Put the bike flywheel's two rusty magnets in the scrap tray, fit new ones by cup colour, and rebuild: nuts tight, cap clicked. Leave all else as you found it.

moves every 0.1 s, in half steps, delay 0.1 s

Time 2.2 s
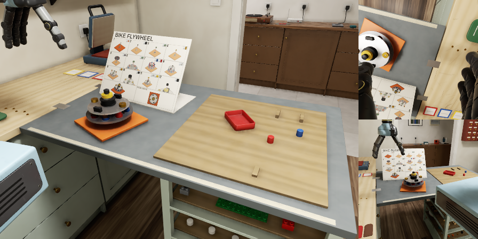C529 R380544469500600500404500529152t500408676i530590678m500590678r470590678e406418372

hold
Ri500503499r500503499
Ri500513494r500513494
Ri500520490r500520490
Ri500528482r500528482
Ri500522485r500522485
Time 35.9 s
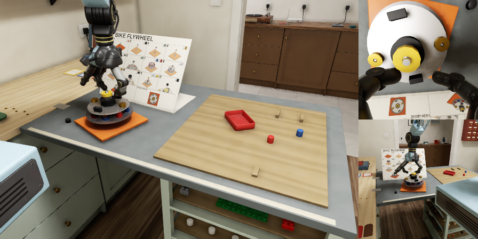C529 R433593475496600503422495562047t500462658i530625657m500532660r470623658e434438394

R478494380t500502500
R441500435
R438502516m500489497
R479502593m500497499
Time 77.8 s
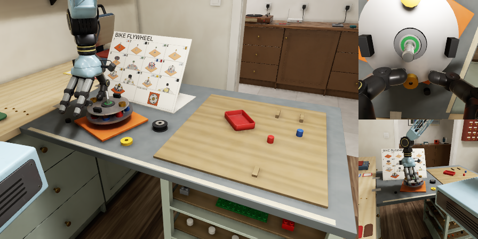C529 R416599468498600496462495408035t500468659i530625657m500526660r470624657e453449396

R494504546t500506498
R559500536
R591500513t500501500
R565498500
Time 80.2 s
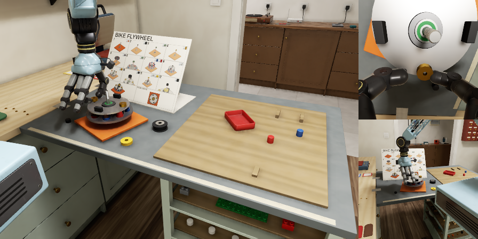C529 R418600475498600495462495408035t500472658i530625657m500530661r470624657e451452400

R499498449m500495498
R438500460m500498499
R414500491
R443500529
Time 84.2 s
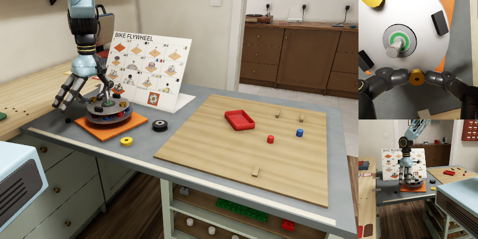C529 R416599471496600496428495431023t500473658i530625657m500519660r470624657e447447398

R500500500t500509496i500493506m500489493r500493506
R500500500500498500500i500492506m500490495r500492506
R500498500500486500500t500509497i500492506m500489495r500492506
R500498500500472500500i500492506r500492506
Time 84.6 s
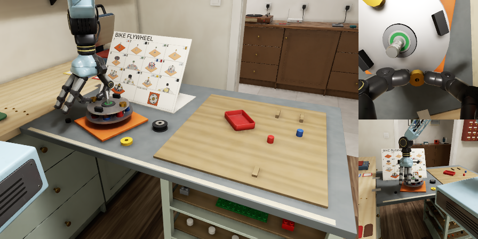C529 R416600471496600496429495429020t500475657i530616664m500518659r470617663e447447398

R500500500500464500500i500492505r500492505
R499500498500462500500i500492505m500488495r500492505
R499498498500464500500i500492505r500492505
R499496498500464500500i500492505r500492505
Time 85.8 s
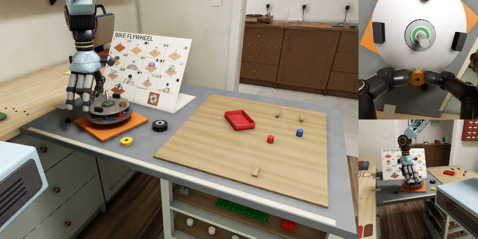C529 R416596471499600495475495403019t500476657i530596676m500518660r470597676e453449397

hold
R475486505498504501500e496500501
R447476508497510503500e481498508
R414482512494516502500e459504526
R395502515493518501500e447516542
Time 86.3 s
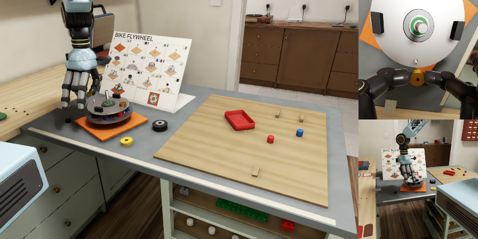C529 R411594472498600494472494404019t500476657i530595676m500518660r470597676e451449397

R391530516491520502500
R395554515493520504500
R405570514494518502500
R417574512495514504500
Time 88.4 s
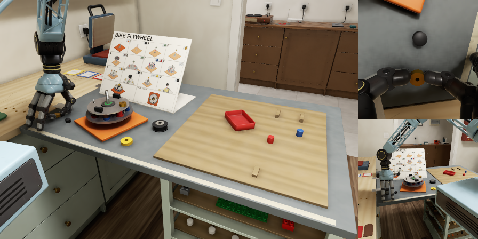C529 R375619477492599486452484414019t500476657i530595676m500518660r470597676e432470420

R500508497
R500498500
hold
hold
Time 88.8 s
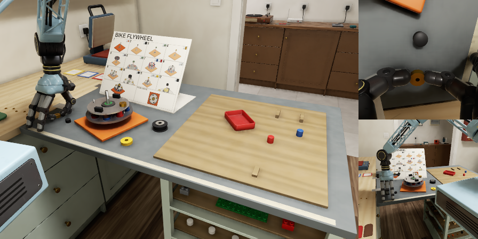C529 R375619477492599487452485414019t500476657i530595676m500518660r470597676e432470420

hold
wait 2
R500500497t500504499m500493497
Rt500501500m500499500
R500500500500498500500t500499500m500501500
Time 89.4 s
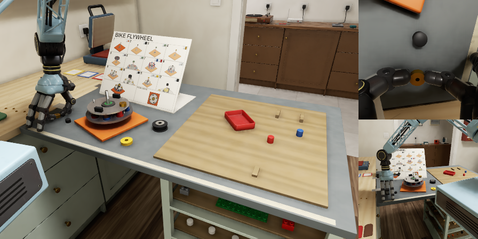C529 R375619477492599487452484414020t500476657i530595676m500519660r470597676e432470420

hold
R500500500t500498500m500500499
Rt500498500m500500499
Rt500495500m500504499
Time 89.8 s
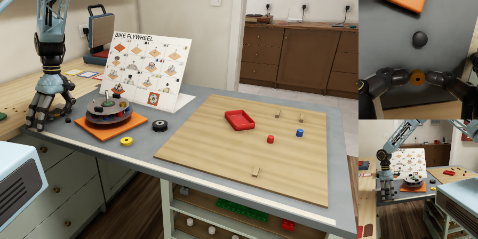C529 R375619477492599487452484413023t500475657i530595676m500521660r470597676e432470420

Rt500490500i500514492m500510499r500513492
Rt500487502i500520489m500511500r500517490
Rt500488502i500522486m500507500r500516490
Rt500490503i500517488r500516489
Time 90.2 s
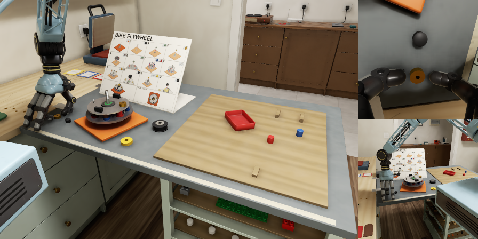C529 R375619477492599487452485413040t500467657i530610668m500530660r470610669e432470420

Rt500494501i500512491m500499500r500513490
R500490500t500502501m500497500
R503474500500502500500t500504501
R515452496500520500500t500506500
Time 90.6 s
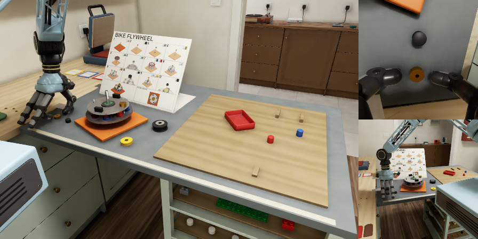C529 R375617477492599487452485413044t500463658i530624657m500529660r470624658e432469419

R530436493500546500500
R551432489502574499500t500504500
R561434486502594499500t500502499m500498499
R567440483500604497500t500501500m500500501
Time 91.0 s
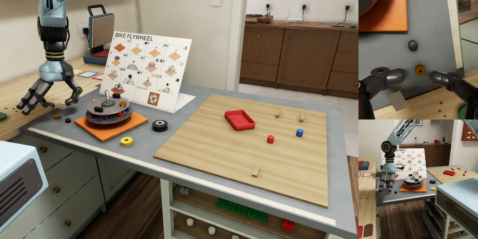C529 R383604475489599492421486440037t500468658i530624658m500528660r470624657e434457411

R570448484499606498500t500501500m500498500
R568456485499606498500m500501501
R568462485499606496500t500501500
R565466485497604497500m500501500
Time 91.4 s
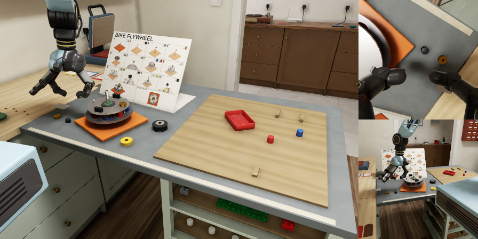C529 R398593472487599502402487516035t500469658i530624658m500527660r470624657e432440397

R565472485497604497500
R568478485497604497500
R565482485497606497500
R565488485496606498500
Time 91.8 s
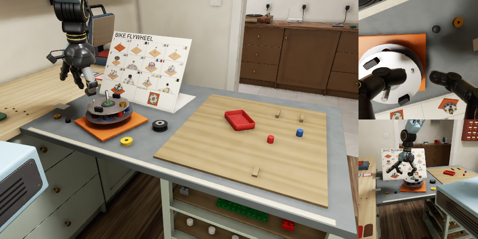C529 R412587469493599509443489581036t500469658i530624658m500528660r470625657e423431389

R567490486496604498500
R567490486496604498500
R564490486496604498500
R565492487496604498500
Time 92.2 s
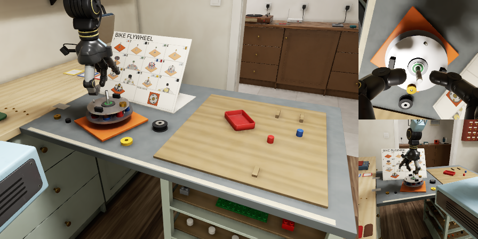C529 R427585466500600508519492598036t500469658i530624658m500528660r470625657e414428386

R567498486496606498500
R567508486496606501500
R563520489497600503500
R545538494497568500500
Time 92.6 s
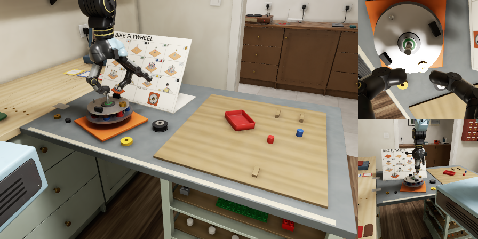C529 R441585463504600504584495554036t500469658i530624658m500528660r470625657e408429388

R520552496499530498500
R503540497500508497500
hold
hold
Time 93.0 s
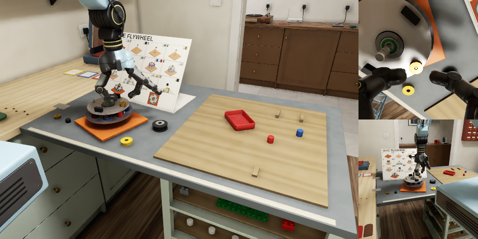C529 R446594462505600502594495533036t500469658i530624658m500528660r470625657e407435395

hold
hold
R498502501
R498504501
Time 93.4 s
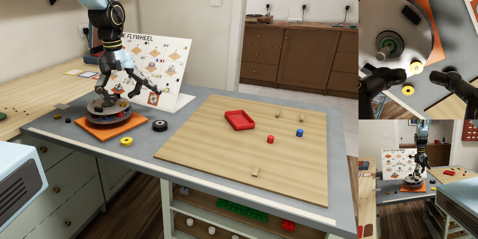C529 R446593462505600502594494534036t500469658i530624658m500528660r470625657e407435395

R498506501
R498506501
R498508501
R498510501
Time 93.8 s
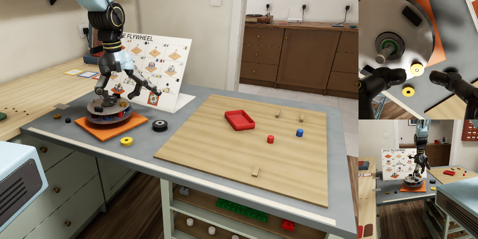C529 R445595462505600502594494534036t500469658i530624658m500528660r470625657e407436396

R500510500
R500510500
R500512500
R500512500
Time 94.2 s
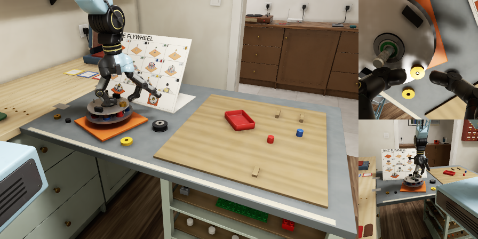C529 R445597462505600502594494534036t500469658i530624658m500528660r470625657e407437398

R502512499
R502510499
R500510500
R500510500
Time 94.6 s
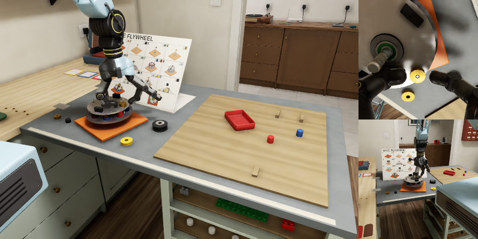C529 R445600462505600502594494534036t500469658i530624658m500528660r470625657e407438399

R500500500
hold
Rt500500501
hold
hold
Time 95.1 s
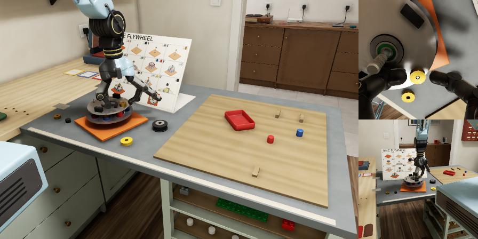C529 R445600462505600502594494534035t500470658i530624658m500528660r470625657e408438399

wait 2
Rt500504500m500496500
R500500500t500507500m500493500
R500500500500498500500t500510500m500490500
Rt500501500m500497499
Rt500505497i500498502m500491495r500497502
Rt500510494i500495504m500483490r500494505
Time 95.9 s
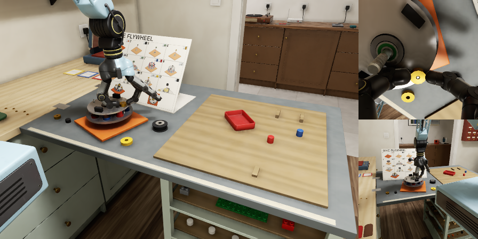C529 R445600462505600502594495535021t500476658i530624658m500521660r470625657e408438399

Rt500514492i500491507m500478487r500493506
R500498500i500491507r500492506
Rt500515493i500492506m500477488r500492506
Ri500492505r500492506
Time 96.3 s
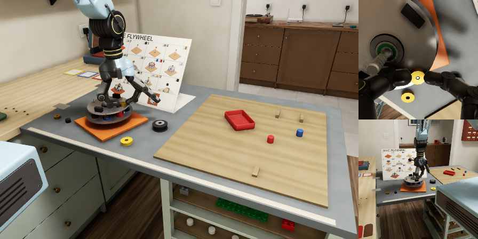C529 R445600462505600502594495535018t500478656i530616664m500519658r470618663e408439399

Rt500515493i500492505r500492505
Ri500492505r500492505
R500498500500488500500i500492505r500492505
R500498500500470500500t500515492i500492505r500492505
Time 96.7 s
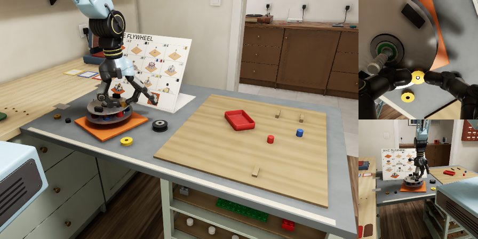C529 R445600462505600502594494535018t500478657i530607670m500519659r470607670e408438399

R500498500500456500500
R500498500500450500500
R500500500498448501500
R500500500500446503500
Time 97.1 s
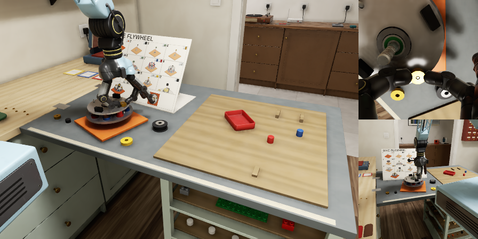C529 R445600462505600503580494560017t500478657i530599675m500519659r470600675e412437398

R500500500501446502500
R501500502500448500500
R501498502500448500500
R501500502500448500500
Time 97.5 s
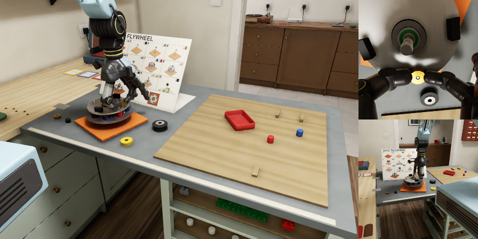C529 R445600462503600505550494586017t500478657i530599675m500519659r470599675e420436396

R501500502500460500500
hold
R501498502500496503500
hold
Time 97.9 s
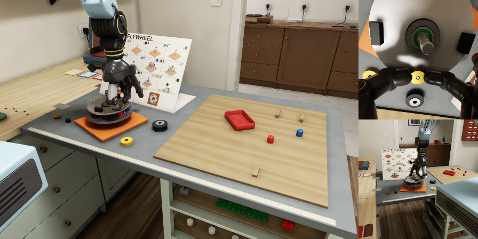C529 R445600462502600505524494597017t500478657i530599675m500519659r470599675e425436394

hold
hold
Rt500508496m500488494
R501498502t500500499m500499500
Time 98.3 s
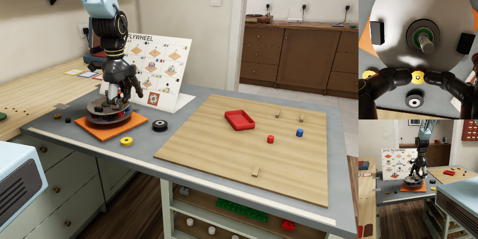C529 R445600462501600505524495597017t500478657i530599675m500519659r470599675e426436394

R501498502500500500500t500499500m500500501
Rm500501500
Rt500500499
Rt500500499m500501499
R500500500500508500500t500496500i500502499m500505500r500502499
R500500497500518500500t500495500i500513492m500506500r500513492
R499498496500520500500t500495500i500519488r500514491
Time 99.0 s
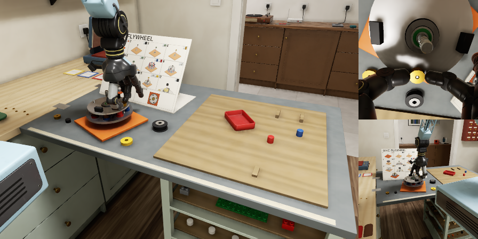C529 R445600462501600505526494596023t500475657i530599675m500521659r470600675e425436394

R501498494500518500500t500498501i500518488r500514491
R514498491i500511491m500501501r500513490
R524500488t500501501i500506494r500511491
R521500482t500501500i500505496r500506495
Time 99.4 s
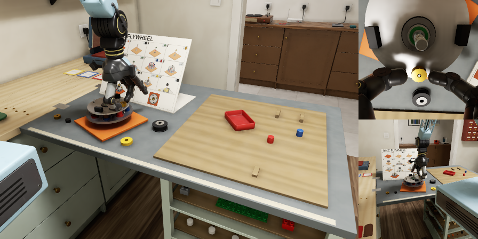C529 R446599461502600505537494593032t500471658i530618663m500526660r470617664e424435394

R505500481i500504497r500508493
R457500486r500505496
R423500502i500505496r500503497
R443500529499500498500i500505496m500497499r500501499
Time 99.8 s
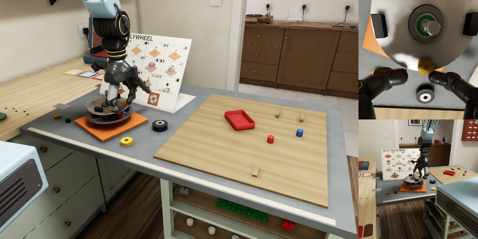C529 R446599458502600506538494593034t500472658i530620661m500529661r470624658e424434392

R498500551m500495498
R562502540m500498499
R590502508
R558498470
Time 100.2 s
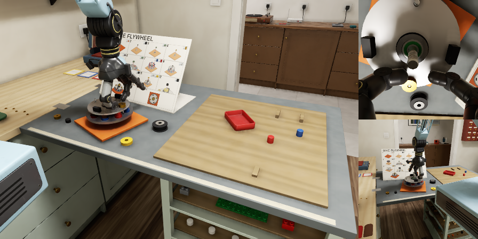C529 R443600465502600505537495593032t500470658i530624657m500526660r470625657e421437396

R504498452501500502500t500506498
R440500462
R413498492t500501500
R443502529
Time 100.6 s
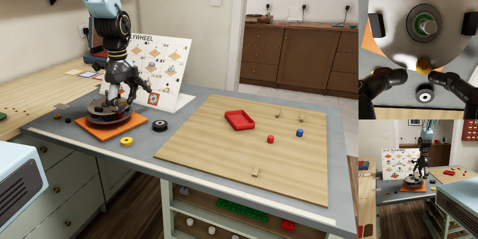C529 R446599458502600505538494592034t500472658i530625657m500528660r470625657e424434393

R500502550
R562500540m500499500
R589500509
R559498471
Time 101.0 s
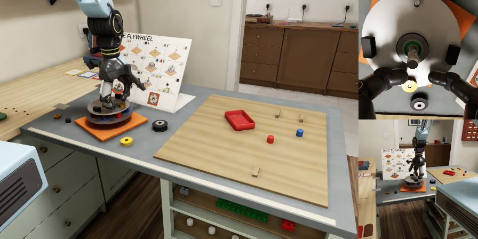C529 R443600465502600504538495593033t500470658i530625657m500526660r470625657e422437396

R506498451t500507498
R441500461
R411498491t500502499
R443502529
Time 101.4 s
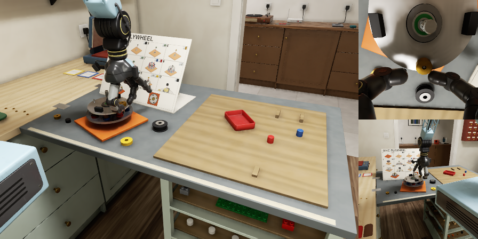C529 R446599458502600505538494592034t500472658i530625657m500529661r470625657e424434393

R500502550t500499500m500496499
R562500540
R587500508
R559498471
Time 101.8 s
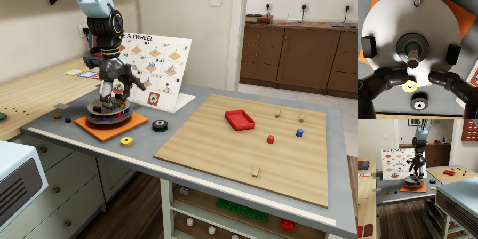C529 R443600465502600504538495593032t500470658i530625657m500526660r470625657e422437396

R506498454t500506498
R440500462t500504499
R411498491t500502500
R445502528m500498499
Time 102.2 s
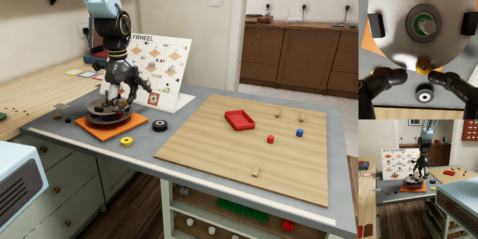C529 R446599458502600505538494592034t500471658i530625657m500528661r470625657e424434393

R500502550m500496498
R562500540m500499500
R587500508
R561498470
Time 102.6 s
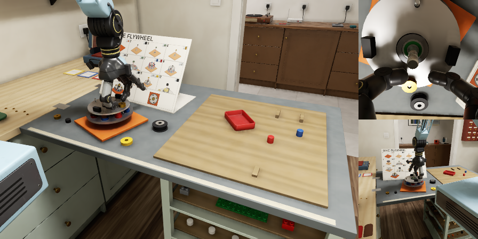C529 R443600465502600504538495593032t500470658i530625657m500526660r470625657e422437396

R507500452t500506498
R440500462
R411498491
R443500529m500497499
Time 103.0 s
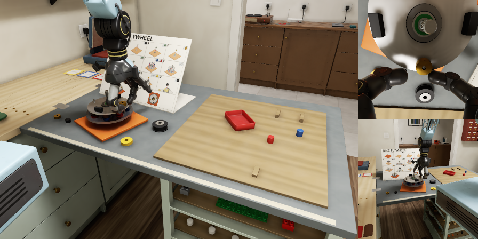C529 R446599458502600505538494592034t500472658i530625657m500529661r470625657e424434393

R501502551m500496498
R562500540m500499499
R587500508t500499500
R561498470
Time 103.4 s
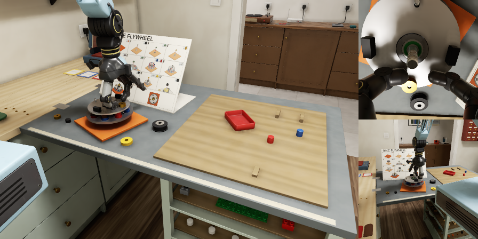C529 R443600465502600504538495593032t500471658i530625657m500526660r470625657e422437396

R507500452t500506498
R440500462
R411496491
R445500528
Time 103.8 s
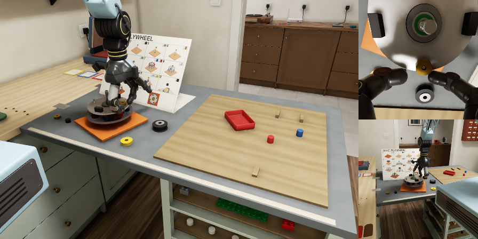C529 R446599458502600505538494592034t500471658i530625657m500529661r470625657e424434393

R501502551t500499500m500496499
R562500540
R587500508
R561498470t500502500
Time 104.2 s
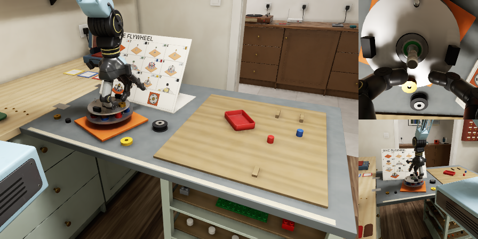C529 R443600465502600504538495593033t500470658i530625657m500526660r470625657e422437396

R507500452
R440500462t500504499
R411498491
R445500528
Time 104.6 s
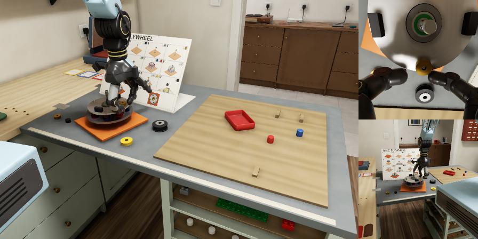C529 R446599458502600505538494592034t500471658i530625657m500528661r470625657e424434393

R501502551
R562500540
R587500508
R561498470t500501500
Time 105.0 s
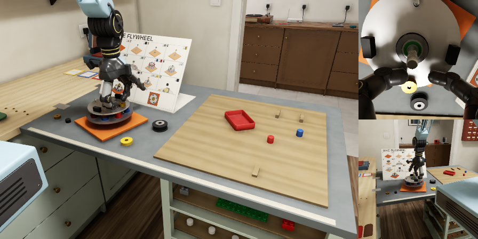C529 R443600465502600504538495593032t500471658i530625657m500526660r470625657e422437396

R507498452t500506498
R440500462
R409498485
R431502498m500497499
